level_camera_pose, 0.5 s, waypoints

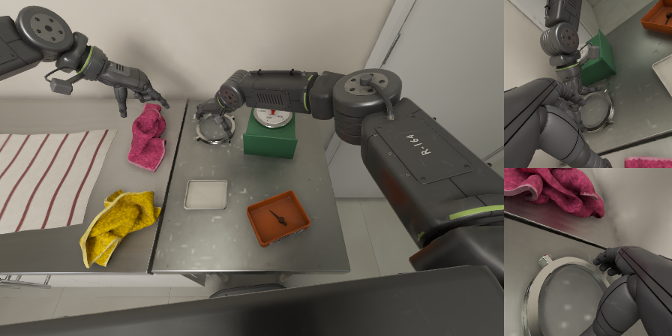R -121 524 495, -1 100 0, -82 -1 57, 81, tips 13 -24 96, 17 100 98, 3 100 99, -10 101 96, -24 96 80. L -252 371 403, 0 100 0, -95 0 -30, 61, tips 13 11 103, 13 -89 104, 5 -36 63, -8 -34 56, -18 -33 50. Base. Head -6 57. Camera 548, 0 84 54, 100 0 0
R470631374499600500418499557081t500500500i500500500m500500500r500500500l500500500 L437593351500600500405500470061t500500500i500500500m500500500r500500500l500500500 B500500500 E500500

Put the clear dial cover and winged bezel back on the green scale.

R470632374500600501419499558066t501533509i500480506m500489503r500495503l500497502 L437593351500600500405500470060t500499500i500499500
